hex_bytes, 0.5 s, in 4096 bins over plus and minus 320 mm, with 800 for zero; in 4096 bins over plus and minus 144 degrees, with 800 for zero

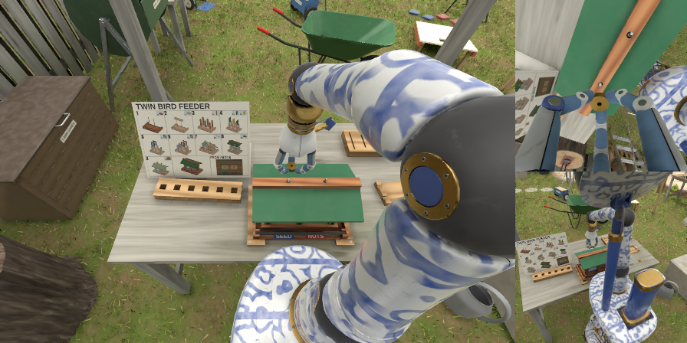R 93 500 380, 0 100 1, -3 1 -100, 21, tips 0 -20 146, 14 8 146, -16 10 146. Base. Head 0 54. Camera 1593, 0 81 59, 100 0 0

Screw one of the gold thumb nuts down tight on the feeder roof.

7F68038718007FF7F9F54800800800800800800800800800800800800800800
